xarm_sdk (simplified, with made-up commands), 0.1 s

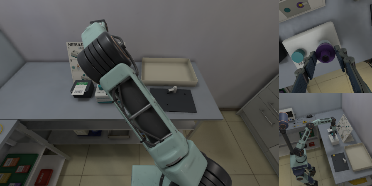R 570 307 185, 0 -7 -100, -4 -100 7, 48. Head 1 49. Camera -2 137 689, 66 1 -75, 2 -100 0
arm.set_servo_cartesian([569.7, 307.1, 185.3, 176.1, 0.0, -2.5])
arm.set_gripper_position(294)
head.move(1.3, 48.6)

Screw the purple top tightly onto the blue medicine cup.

arm.set_servo_cartesian([570.7, 307.2, 180.3, 176.1, 0.3, 0.7])
arm.set_gripper_position(236)
